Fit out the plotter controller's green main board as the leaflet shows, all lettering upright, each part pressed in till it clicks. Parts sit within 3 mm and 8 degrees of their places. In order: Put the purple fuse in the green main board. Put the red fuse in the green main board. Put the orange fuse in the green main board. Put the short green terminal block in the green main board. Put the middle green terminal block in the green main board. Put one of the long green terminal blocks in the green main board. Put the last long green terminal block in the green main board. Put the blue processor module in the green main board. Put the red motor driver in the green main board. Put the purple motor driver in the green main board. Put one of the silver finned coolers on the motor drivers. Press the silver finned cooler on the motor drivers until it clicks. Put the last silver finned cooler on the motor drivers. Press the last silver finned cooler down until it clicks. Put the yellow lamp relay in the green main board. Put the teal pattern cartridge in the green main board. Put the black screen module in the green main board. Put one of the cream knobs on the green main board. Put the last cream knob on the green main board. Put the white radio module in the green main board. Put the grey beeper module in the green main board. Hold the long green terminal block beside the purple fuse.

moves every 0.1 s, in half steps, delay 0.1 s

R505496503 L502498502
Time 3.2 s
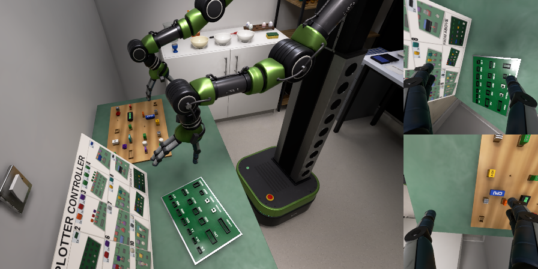C544 R446649484500600500408500460126t500425646i512574647m488574647e506563507 L472640370456588481580548535126t500575645i512426647m488426647e562577409

hold
R502496502498500502500
R500498498497500507500
R495498497496500511500
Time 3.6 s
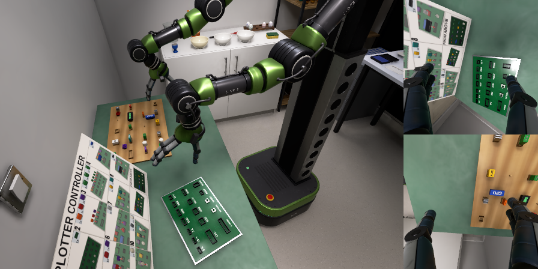C544 R446649484500600500408500460126t500425646i512574647m488574647e506563507 L472640370456588481580548535126t500575645i512426647m488426647e562577409

R489498494495500515500
R484498493493500518500
R480494492490500522500
R480490492489502527500
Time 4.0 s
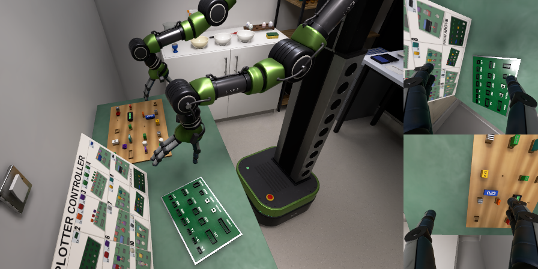C544 R443649482492600497409491460126t500425646i512574647m488574647e509568509 L472640370456588481580548535126t500575645i512426647m488426647e562577409

R482484491488502531500
R484476493486502533500
R489468494485500536500
R495460497485500536500
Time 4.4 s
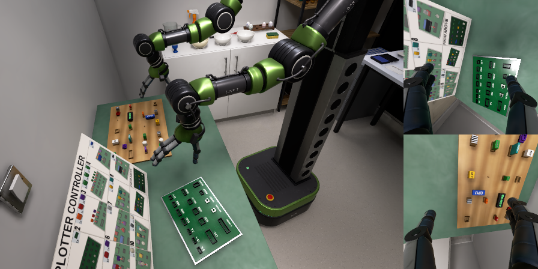C544 R439647481475596490411473462126t500425646i512574647m488574647e516576512 L472640370456588481580548535126t500575645i512426647m488426647e562577409

R502452500485500538500
R509444502485502538500
R515438505485502538500
R522432508485502536500
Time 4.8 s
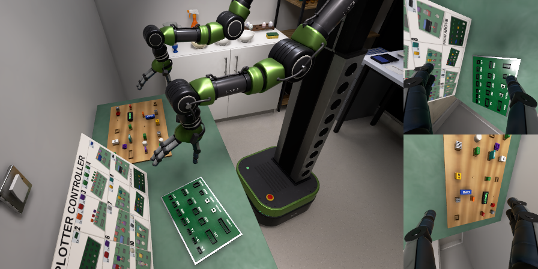C544 R438639480456588483419453466126t500425646i512574647m488574647e528586516 L472640370456588481580548535126t500575645i512426647m488426647e562577409

R527430511484500534500
R531430512486500531500
R533432514488500529500
R533436514489500525500
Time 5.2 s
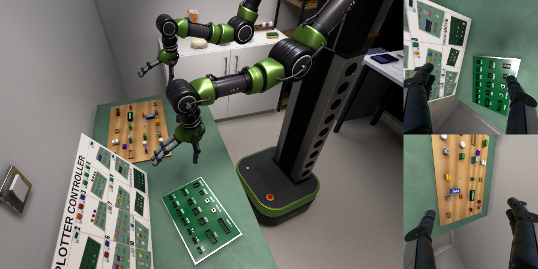C544 R442628482441577476429436471126t500425646i512574647m488574647e540593521 L472640370456588481580548535126t500575645i512426647m488426647e562577409

R529444512490500522500
R524454509493500518500
R520466508495500513500
R515478505
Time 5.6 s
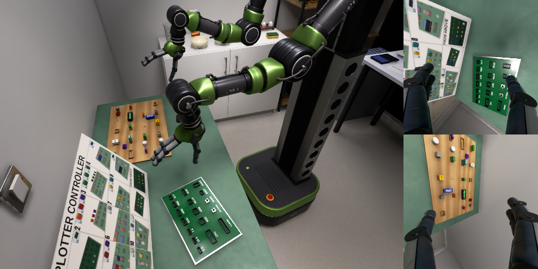C544 R446619483432568472437427474126t500425646i512574647m488574647e548597525 L472640370456588481580548535126t500575645i512426647m488426647e562577409

R509488502
R504494501
hold
hold
hold
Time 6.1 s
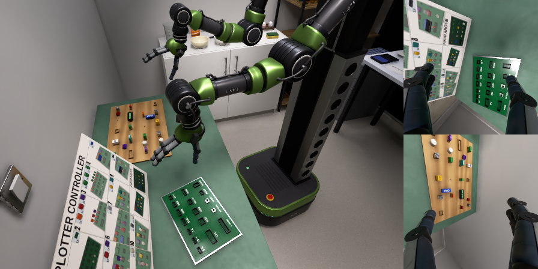C544 R447617484431566472439425475126t500425646i512574647m488574647e550598526 L472640370456588481580548535126t500575645i512426647m488426647e562577409

hold
R504496501
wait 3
R505498505502494498500t500501500i500499500m500499500 L511494504497500507500
R508498509502488498500t500510500i500490500m500490500 L520488508495500513500
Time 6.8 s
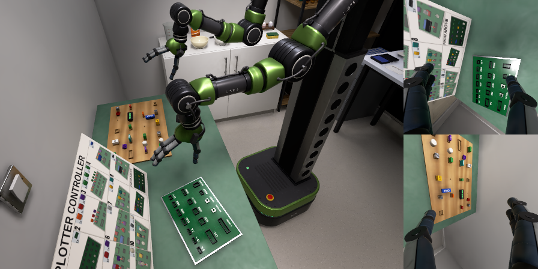C544 R447617484431566472439425475126t500425646i512574647m488574647e551598526 L472640370456588481580548535126t500575645i512426647m488426647e562577409

R512498518502478500500t500512500i500488500m500488500 L533482514491500518500
R519498525502472502500t500511500i500489500m500489500 L542478518490500522500
R528498537505466505500t500510499i500490499m500490499 L556474525490500522500
R536498546506460509500t500511500i500489500m500489500 L567472529490500522500
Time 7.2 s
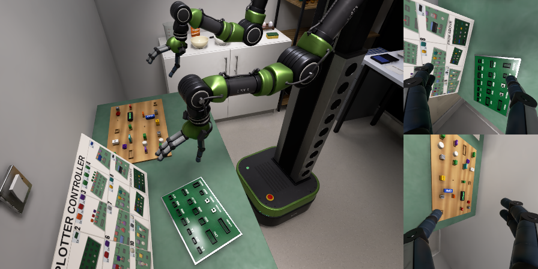C544 R449617486435567465442426467106t500438646i512561647m488561647e551598527 L477637372448582477575557533126t500575645i512426647m488426647e570584413

R543496559511456512500t500511500i500489500m500489500 L579472535492500520500
R550496567513452514500t500512500i500488500m500488500 L590474539492500520500
R556494574517450515500t500511500i500489500m500489500 L603476544493500518500
R561492579521448514500t500511500i500489500m500489500 L614478548493500516500
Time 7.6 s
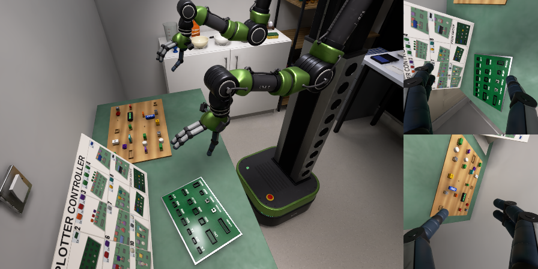C544 R456616495441565453457425450079t500452646i512547647m488547647e558600531 L489633377439574473568567530126t500575645i512426647m488426647e587594420

R563490581527448513500t500511500i500488500m500488500 L623482553494500511500
R564488583531450510500t500512500i500488500m500488500 L632488557496500509500
R566488583534450507500t500512500i500488500m500488500 L641496561
R564488583536452505500t500512500i500488500m500488500 L650502564500500500500
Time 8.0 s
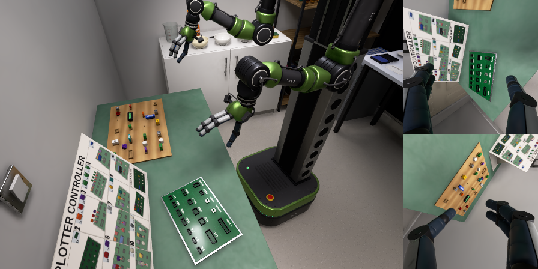C544 R466615508451568446480431431051t500465646i512534647m488534647e567601535 L508630386434569471563572528126t500575645i512426647m488426647e608601429

R564488583537452501500t500513500i500487500m500487500 L657510568501500496500
R563486581538452498500t500513500i500487500m500487500 L665518571504500491500
R563486581540450494500t500510497i500492498m500492498 L672526573505500487500
R563488581539450492500t500503500i500497500m500497500 L677532576509500482500
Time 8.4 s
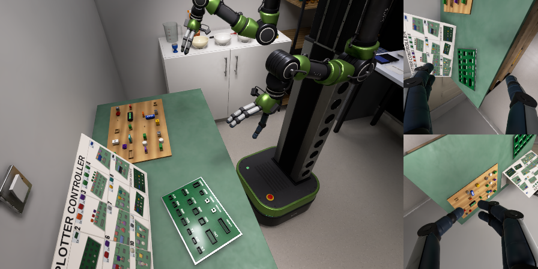C544 R476613521464579450501447416022t500480646i512519647m488519647e572602536 L534632397436571472565570529126t500575645i512426647m488426647e632601440

R563490579538450488500t500509497i500493498m500493498 L679536578510500478500
R561490578536450487500t500519492i500485495m500485495 L681538578511500475500
R555492570531450483500t500504499i500496499m500496499 L679538578512500471500
R550494563525452483500t500493503i500504502m500504502 L674536575512500471500
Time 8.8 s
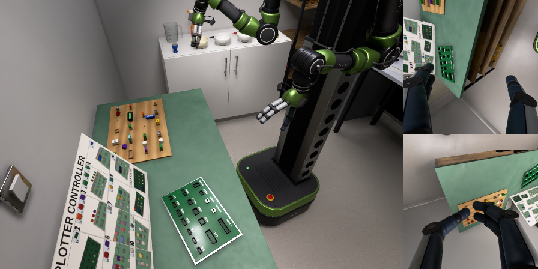C544 R486612534482590459524464410000t500494641i512509644m488509644e573602536 L562638409445580476573560532126t500575645i512426647m488426647e656593451

R542496555521454483500 L665534571512500469500
R534496546518458486500 L654530567512500471500
R525498534513462491500 L636524558513500473500
R517498523509468496500 L616520550511500475500
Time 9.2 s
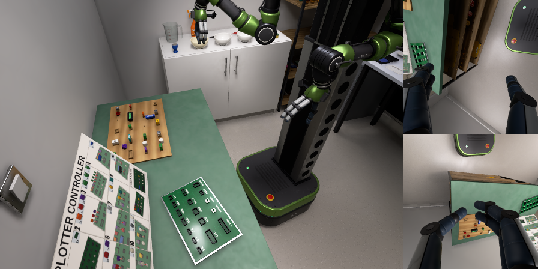C544 R493611543499595468543471414014t500484645i512515647m488515647e572602536 L589644421458589482582546536126t500575645i512426647m488426647e675581459

R511498512506478501500 L578512533
R505498505504488501500 L542506518
hold
hold
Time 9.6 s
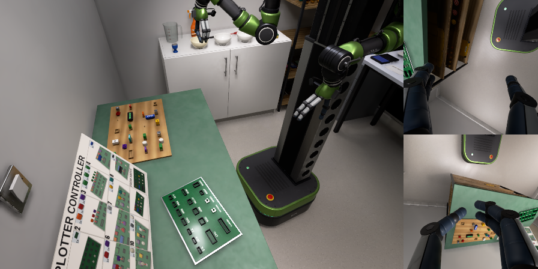C544 R495611546503596471553474419015t500484645i512515647m488515647e573602536 L601646426466593485585537537126t500575645i512426647m488426647e682573463

hold
hold
R502500500
hold
R502502498
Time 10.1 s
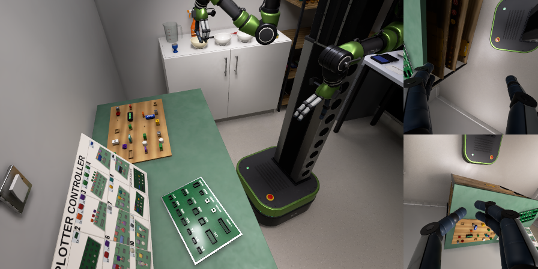C544 R495611546503596471553474419015t500484645i512515647m488515647e573602536 L601646427466593485585537537126t500575645i512426647m488426647e683573463

hold
hold
hold
hold
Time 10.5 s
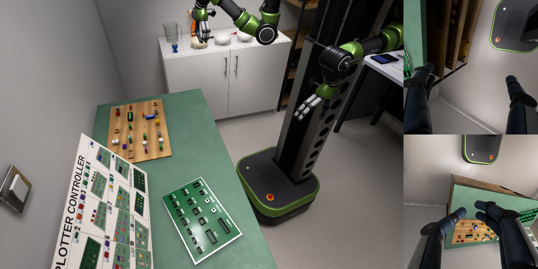C544 R495612545503596471553474419015t500484645i512515647m488515647e573602536 L601646427466593485585537537126t500575645i512426647m488426647e683573463

B501500505
B502499513
B504499523
B505498532
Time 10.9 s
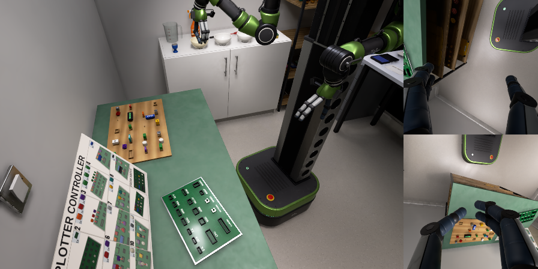C544 R493611542504596471555474421015t500484645i512515647m488515647e572602536 L603646426467593484584537540126t500575645i512426647m488426647e683573464

B506498541
B508498549
B509497557
B510497564
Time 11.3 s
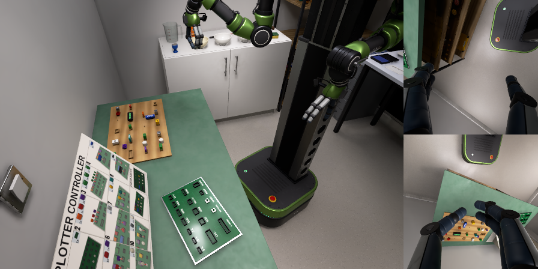C544 R484612525507596472565474429015t500484645i512515647m488515647e564602530 L608646424469593480578537550126t500575645i512426647m488426647e683573471

B511497569
B512497573
B512496577
B513496580
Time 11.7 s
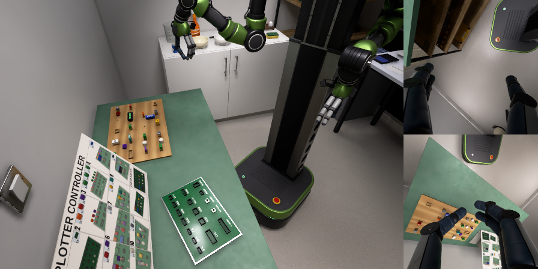C544 R476612495513596474579474444015t500484645i512515647m488515647e553602517 L618646423474593474566537566126t500575645i512426647m488426647e681573485

B513497581
B513497581
B513496581
B512496578
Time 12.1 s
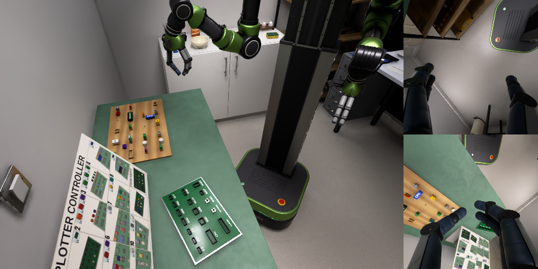C544 R474612460519596478590474465015t500484645i512515647m488515647e544602500 L629646425481593469548537580126t500575645i512426647m488426647e676573499

B512497575
B511497570
B510497565
B509497558
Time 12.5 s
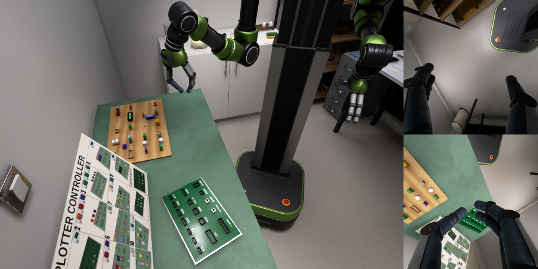C544 R479612428523596483596474486015t500484645i512515647m488515647e539602483 L639646428489593465529537588126t500575645i512426647m488426647e668573512

B508498551
B507498543
B506498534
B504498525
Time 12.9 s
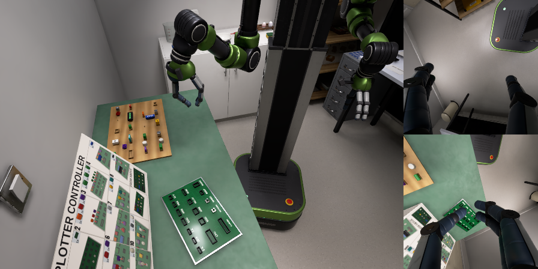C544 R487612408526596487597474500015t500484645i512515647m488515647e538602470 L645646432494593464516537592126t500575645i512426647m488426647e661573519

B502499516
L500500502
hold
hold
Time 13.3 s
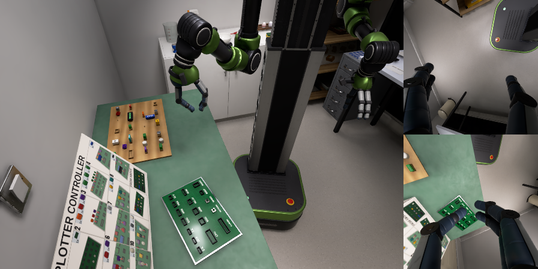C544 R489612403526596488597474504015t500484645i512515647m488515647e538602466 L646646433495593464512537592126t500575645i512426647m488426647e658573521

hold
hold
hold
R500502500 L500502500
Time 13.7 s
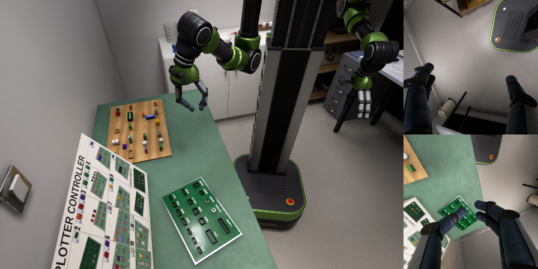C544 R489612404526596488597474504015t500484645i512515647m488515647e538602466 L646646433495593464512537592126t500575645i512426647m488426647e658573521

R500510500e500512500 L500512500e500512500
R500524502e500526500 L500524502e500526500
R502540502e500542500 L500540502e500542500
R502554500e500552502 L500554500e500552500
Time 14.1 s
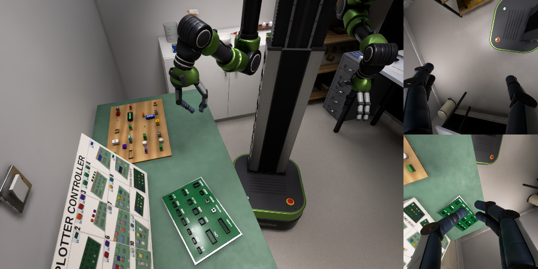C544 R489614404526596488597474504015t500484645i512515647m488515647e538603466 L646648433495593464512537592126t500575645i512426647m488426647e658574521

R502566500e505556505 L500566500e500558498
R500568500e505556505 L502568500e500558498
R500564500e503556504 L502564500e498556498
R500554500e500556500 L502556500e498556500
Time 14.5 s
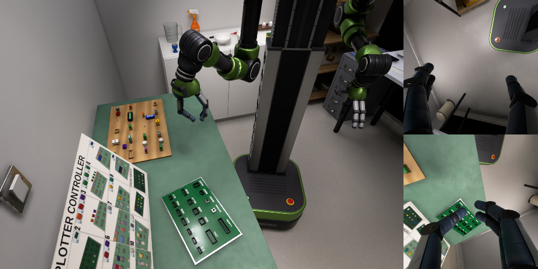C544 R490624404526596488597474504015t500484645i512515647m488515647e538612467 L646658433495593464512537592126t500575645i512426647m488426647e658583521

R500552500e500556498 L500554500e500556500
R500554500e500556500 L500554500e500556500
R500556500e500556500 L500556500e500556500
R500556502e500556500 L500556500e500556500
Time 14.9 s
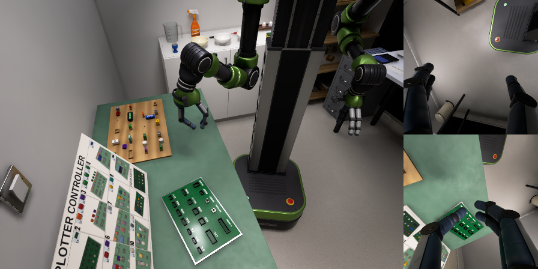C544 R489633404526596488597474504015t500484645i512515647m488515647e538620467 L646667433495593464512537592126t500575645i512426647m488426647e658592521

R500554502e500556500 L500554500e500556500
R502552502e500556498 L500552502e500554500
R502554500e500556500 L500556502e500556500
R502556500e500556500 L500556502e500556500
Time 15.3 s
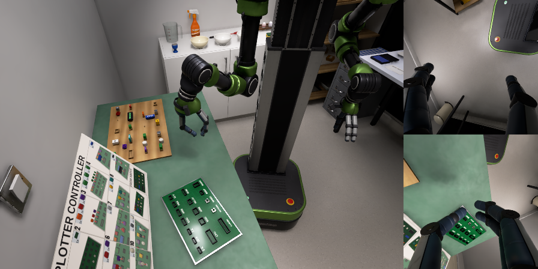C544 R489642404526596488597474504015t500484645i512515647m488515647e539629467 L646676433495593464512537592126t500575645i512426647m488426647e658601521

R500556500e500556500 L500556500e500556500
R500552500e498556498 L500552500e500556500
R500542500e494556493 L500542500e500554502
R500528500e494542493 L502528500e500540502
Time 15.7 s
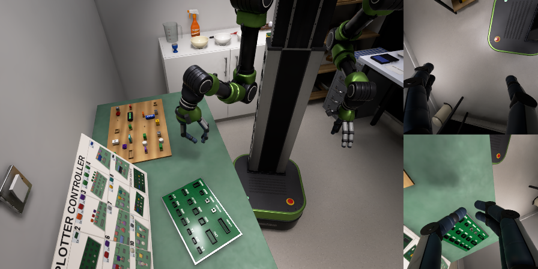C544 R489651404526596488597474504015t500484645i512515647m488515647e539638467 L646685433495593464512537592126t500575645i512426647m488426647e658610521

hold
hold
L500504502
hold
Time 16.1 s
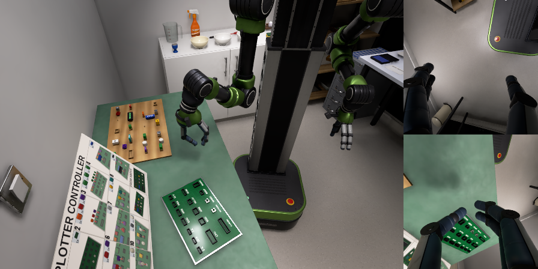C544 R489653404526596488597474504015t500484645i512515647m488515647e538644466 L646687433495593464512537592126t500575645i512426647m488426647e658615521

hold
hold
R487500505500504500500
R471500508500510500500
R446502513500514500500
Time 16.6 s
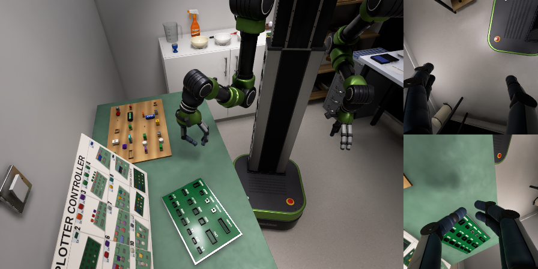C544 R489653404526596488597474503015t500484645i512515647m488515647e538644466 L646688433495593464512537592126t500575645i512426647m488426647e658615521

R424504517500518500500
R397508525500522500500
R377512529500526500500
R360516534500530500500
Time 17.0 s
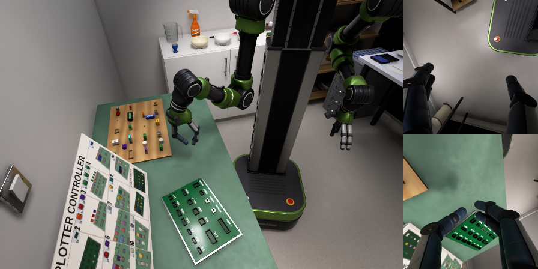C544 R478654406525596485596474495015t500484645i512515647m488515647e534643463 L646688433495593464512537592126t500575645i512426647m488426647e658615521

R350520536500532502500
R347520539500534502500
R350520536500532502500
R362518534500530502500
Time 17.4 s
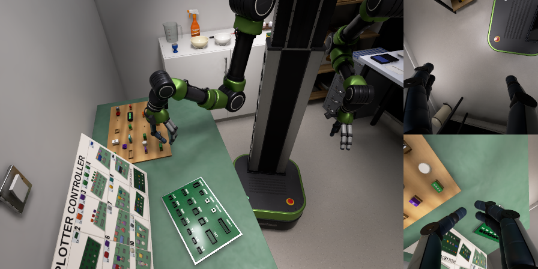C544 R455657411523595481594473478015t500484645i512515647m488515647e523642458 L646688433495593464512537592126t500575645i512426647m488426647e658615521

R380518531500526502500 L502500500
R407520523501522504500
R436524517501518504500
R463522510
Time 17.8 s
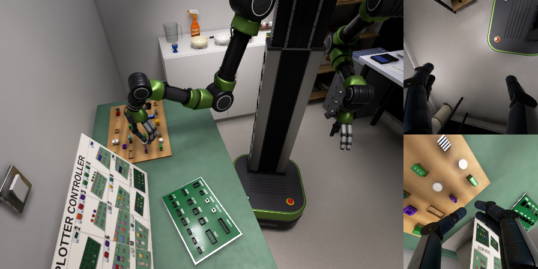C544 R434660416520595478589473464015t500484645i512515647m488515647e510638455 L646688433495593464512537592126t500575645i512426647m488426647e658615521

R485518505500506502500
R494510501
hold
hold
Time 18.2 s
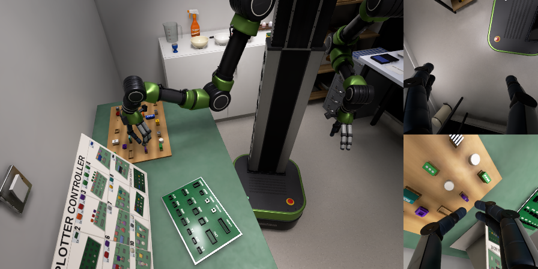C544 R429664417518596477588474460015t500484645i512515647m488515647e509637455 L646688433495593464512537592126t500575645i512426647m488426647e658615521

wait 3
R504498499
hold
hold
R502496500
hold
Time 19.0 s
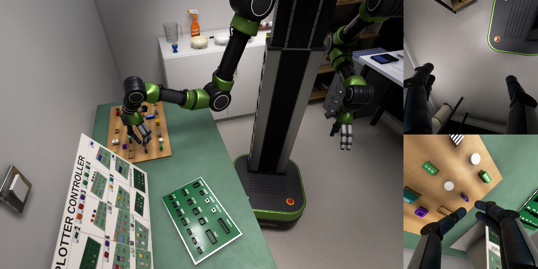C544 R429664417518596477588474460015t500484645i512515647m488515647e509637455 L646688433495593464512537592126t500575645i512426647m488426647e658615521

hold
R502508500
R502518500
R502526500
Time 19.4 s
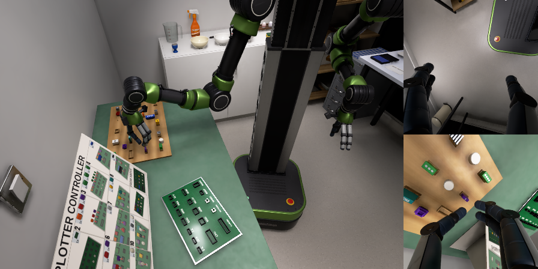C544 R429664417518596477588474460015t500484645i512515647m488515647e509637455 L646688433495593464512537592126t500575645i512426647m488426647e658615521

R502528500500502500500
R502528500
R502528500
R502530500
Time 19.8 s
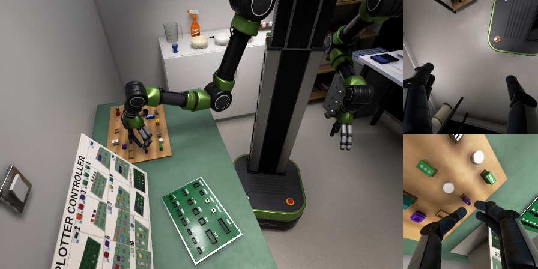C544 R429669417518596477588474459015t500484645i512515647m488515647e510638455 L646688433495593464512537592126t500575645i512426647m488426647e658615521

R502530502t500504500i500496500m500496500
R502524500t500505500i500495500m500495500
R502518500t500505500i500495500m500495500
R500510500t500505500i500495500m500495500
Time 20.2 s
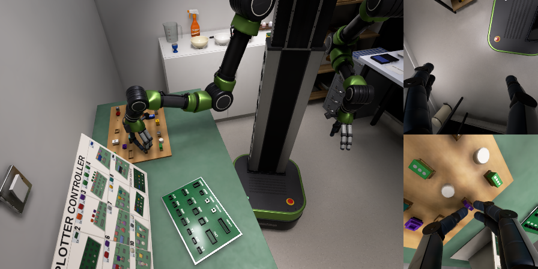C544 R429674417518596477587474459008t500487645i512512647m488512647e511638456 L646688433495593464512537592126t500575645i512426647m488426647e658615521

Rt500505500i500495500m500495500
Rt500505500i500494500m500494500
Rt500502499i500497499m500498499
Rt500506497i500494497m500496498
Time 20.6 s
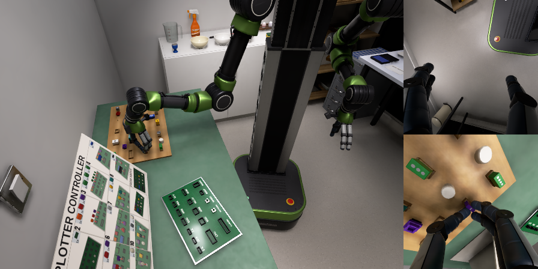C544 R429675417518596477587474459000t500491646i512509648m488506647e511638456 L646688433495593464512537592126t500575645i512426647m488426647e658615521

Rt500510494i500490495m500494496
Rt500511494i500489494m500493496
Rt500511495i500488495m500494497
Rt500509496
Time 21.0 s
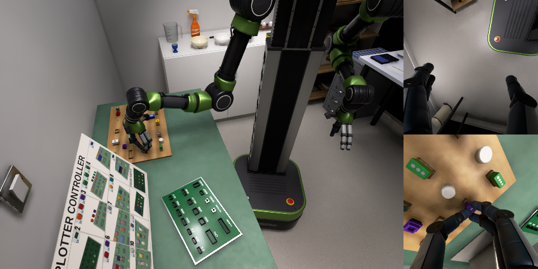C544 R429675417518596477587474459000t500494644i512509647m488502644e511639456 L646688433495593464512537592126t500575645i512426647m488426647e658615521

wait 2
R502482500t500515492i500482491m500491496
R504462497t500520489i500479489m500488494
R511436483500496500500i500478489m500488494
R523422463500494500500
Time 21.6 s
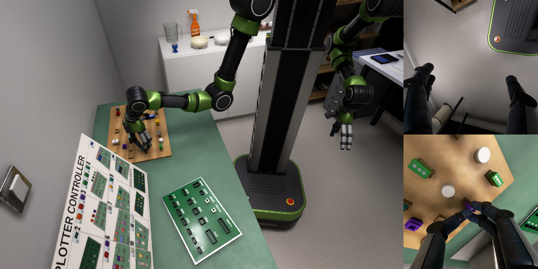C544 R429673417518596477587474459000t500494644i512508647m488500643e511638456 L646688433495593464512537592126t500575645i512426647m488426647e658615521

R544424426502490498500
R564438391502490498500
R578458364502488498500i500478488
R588472350502488498500
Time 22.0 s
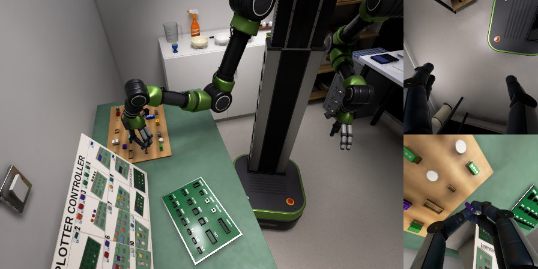C544 R435661407519596478589474463000t500495643i512509647m488500643e509637451 L646688433495593464512537592126t500575645i512426647m488426647e658615521

R591484345502488498500
R591490343500490498500
R593494342500490498500
R593496342500490498500
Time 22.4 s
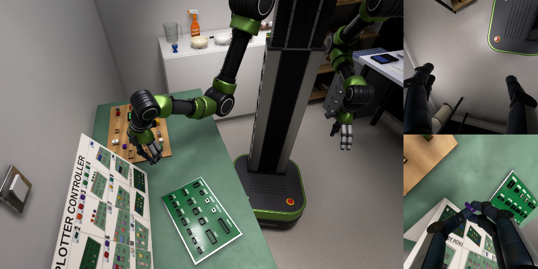C544 R449658383521596481591474468000t500495643i512508647m488500643e511635441 L646688433495593464512537592126t500575645i512426647m488426647e658615521

R593498342500490498500
R593500342500490498500
R593504342500490498500
R589510347500490498500
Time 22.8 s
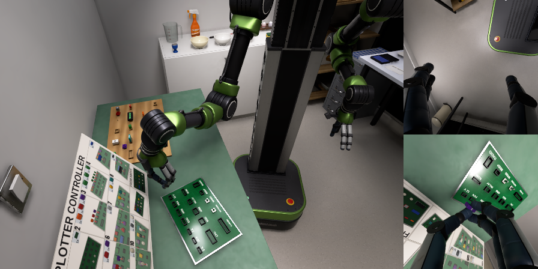C544 R463658357523596482592473473000t500495643i512508647m488500643e512631429 L646688433495593464512537592126t500575645i512426647m488426647e658615521

R582520361500488498500
R572532381500488498500
R552544416500490498500
R533552450
